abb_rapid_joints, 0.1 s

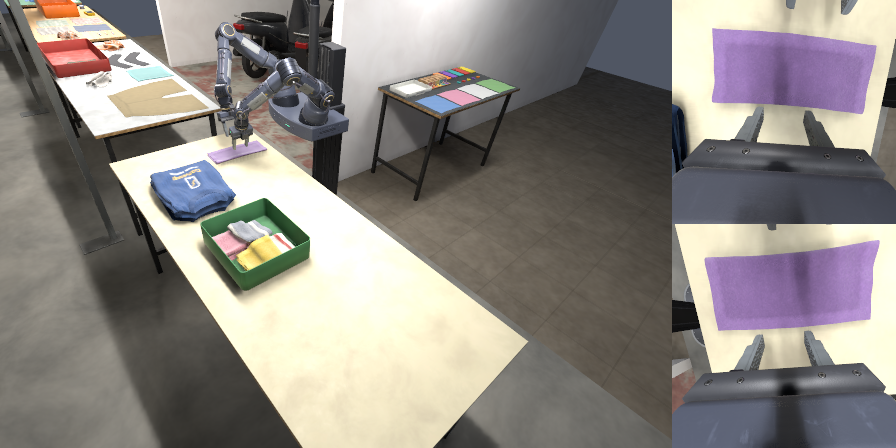R joints 10 51 24 106 -42 34 -48, 449 -73 82, 0 28 -96, 100 1 0, 58. L joints 9 52 22 99 -37 38 -55, 480 77 84, 0 -28 -96, -100 0 0, 57. Torso joints 577. Base. Camera 1211 1706 1045, -51 -57 -64, -78 62 8
T_ROB_R: MoveAbsJ [10.1,50.5,23.5,105.6,-42.0,34.1,-48.4], vmax, fine, tool0;
T_ROB_R: g_MoveTo 57.5;
T_ROB_L: MoveAbsJ [9.4,52.2,22.2,98.8,-36.7,37.6,-54.6], vmax, fine, tool0;
T_ROB_L: g_MoveTo 57.4;
Set_torso [576.7];
Set_base [0.0,0.0,0.0];

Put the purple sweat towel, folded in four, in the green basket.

T_ROB_R: MoveAbsJ [10.1,56.2,23.7,101.5,-41.9,31.8,-49.3], vmax, fine, tool0;
T_ROB_L: MoveAbsJ [6.0,55.3,19.6,99.6,-38.4,33.3,-50.7], vmax, fine, tool0;
Set_base [0.0,-0.1,0.0];
